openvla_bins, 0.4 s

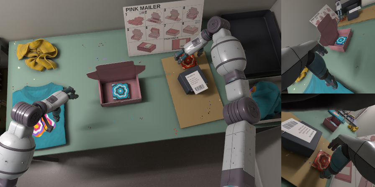R 272 -204 1386, -1 30 95, -94 32 -11, 103, tips 21 -4 153, 30 120 155, 6 120 155. L -360 65 1188, 0 30 95, -53 81 -26, 119, tips 22 14 152, 30 -130 153, 5 -130 155. Base. Camera 2106, 0 -30 -95

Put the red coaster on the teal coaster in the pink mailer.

129 136 150 128 128 128 221 128 128 128 128 128 128 128 128 128 128 128 128 128 128 128 255 128 128 128 128 128 128 128 128 128 128 128 128
